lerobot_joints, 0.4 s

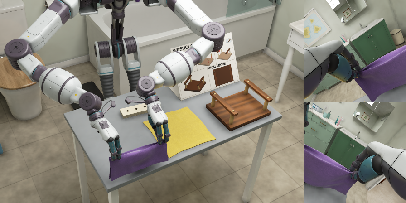R joints 78 52 -78 94 24 -36 60, 859 -256 966, 38 7 -92, 91 15 38, 0, tips 22 47 154, 34 66 156, 8 66 155. L joints 92 21 -99 92 16 -78 98, 829 -33 966, 37 8 -92, -91 -17 -38, 0, tips 20 -47 153, 33 -64 154, 7 -66 155. Torso joints 530. Base. Camera 1981 -495 2221, -72 26 -64, 32 95 2
{"right_j1.pos": 77.9, "right_j2.pos": 52.4, "right_j3.pos": -77.7, "right_j4.pos": 93.8, "right_j5.pos": 24.1, "right_j6.pos": -36.3, "right_j7.pos": 59.9, "right_grip.pos": 0, "right_thumb_x.pos": 22.0, "right_thumb_y.pos": 46.7, "right_thumb_z.pos": 153.9, "right_index_x.pos": 34.4, "right_index_y.pos": 66.3, "right_index_z.pos": 155.5, "right_middle_x.pos": 8.2, "right_middle_y.pos": 65.9, "right_middle_z.pos": 154.8, "left_j1.pos": 92.5, "left_j2.pos": 21.2, "left_j3.pos": -99.2, "left_j4.pos": 92.1, "left_j5.pos": 16.3, "left_j6.pos": -78.5, "left_j7.pos": 97.9, "left_grip.pos": 0, "left_thumb_x.pos": 19.9, "left_thumb_y.pos": -47.4, "left_thumb_z.pos": 153.0, "left_index_x.pos": 32.5, "left_index_y.pos": -63.5, "left_index_z.pos": 154.3, "left_middle_x.pos": 7.4, "left_middle_y.pos": -66.0, "left_middle_z.pos": 155.3, "t1.pos": 530.2, "forward.pos": 0.0, "left.pos": 0.0, "turn_left.pos": 0.0}

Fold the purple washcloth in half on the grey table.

{"right_j1.pos": 75.0, "right_j2.pos": 54.7, "right_j3.pos": -76.6, "right_j4.pos": 97.3, "right_j5.pos": 21.1, "right_j6.pos": -36.7, "right_j7.pos": 62.2, "right_grip.pos": 0, "right_thumb_x.pos": 24.6, "right_thumb_y.pos": 75.5, "right_thumb_z.pos": 143.0, "right_index_x.pos": 30.3, "right_index_y.pos": 51.2, "right_index_z.pos": 149.2, "right_middle_x.pos": 7.4, "right_middle_y.pos": 53.6, "right_middle_z.pos": 148.3, "left_j1.pos": 91.2, "left_j2.pos": 21.5, "left_j3.pos": -99.6, "left_j4.pos": 95.4, "left_j5.pos": 14.3, "left_j6.pos": -81.2, "left_j7.pos": 99.9, "left_grip.pos": 0, "left_thumb_x.pos": 24.2, "left_thumb_y.pos": -73.4, "left_thumb_z.pos": 142.6, "left_index_x.pos": 30.1, "left_index_y.pos": -52.0, "left_index_z.pos": 149.4, "left_middle_x.pos": 7.2, "left_middle_y.pos": -52.1, "left_middle_z.pos": 147.7, "t1.pos": 530.2, "forward.pos": 0.1, "left.pos": 0.1, "turn_left.pos": 0.0}
